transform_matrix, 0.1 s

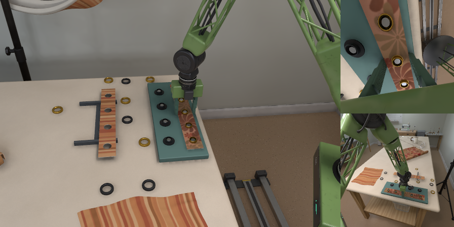R 682 -103 25, 0 0 -100, -88 -47 0, 57. Base. Camera 436 830 784, 24 -74 -62, -94 -34 4
matrix: 0.472 -0.882 0.001 0.682 -0.882 -0.472 0.000 -0.103 0.001 -0.001 -1.000 0.025; gripper: 0.057
base: 0.000 0.000 0.000

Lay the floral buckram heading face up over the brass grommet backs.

gripper: 0.068
